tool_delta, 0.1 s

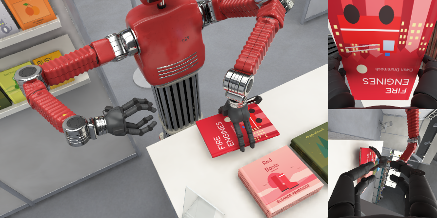R -145 625 521, 90 24 36, 15 -95 28, 35, tips 18 -26 147, 18 25 146, -18 25 146, -18 -25 146. L 141 789 544, 1 100 -3, 27 -3 -96, 126, tips 18 90 135, 18 -92 135, -18 -92 135, -18 91 135. Camera 842, -12 75 65, 99 16 0

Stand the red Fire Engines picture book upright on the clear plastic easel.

R500500500500500500501t500500500i500500500m500500500r500500500 L472505465495500524500t500482508i500529512m500528512r500473512
